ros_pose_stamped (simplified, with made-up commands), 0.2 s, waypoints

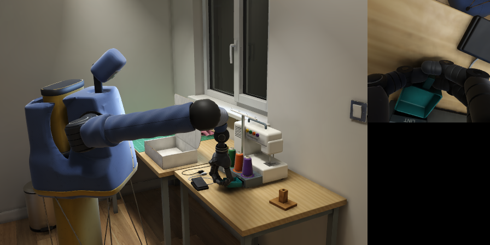R 625 100 36, -2 4 -100, -78 62 4, 0, tips 0 -12 160, 15 -2 156, -15 16 162. Camera 835 -1647 858, -21 94 -27, 98 21 -4
pose: {position: {x: 0.6254, y: 0.1005, z: 0.0360}, orientation: {x: -0.433, y: 0.901, z: 0.024, w: 0.000}}
gripper: {position: 0.0000}
thumb: {thumb_x: 0.0000, thumb_y: -0.0122, thumb_z: 0.1596}
index: {index_x: 0.0152, index_y: -0.0020, index_z: 0.1561}
middle: {middle_x: -0.0152, middle_y: 0.0163, middle_z: 0.1621}

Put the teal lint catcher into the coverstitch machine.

pose: {position: {x: 0.6256, y: 0.1065, z: 0.0401}, orientation: {x: -0.434, y: 0.901, z: 0.023, w: 0.002}}
thumb: {thumb_x: 0.0000, thumb_y: 0.0092, thumb_z: 0.1438}
index: {index_x: 0.0152, index_y: -0.0110, index_z: 0.1493}
middle: {middle_x: -0.0152, middle_y: -0.0117, middle_z: 0.1441}
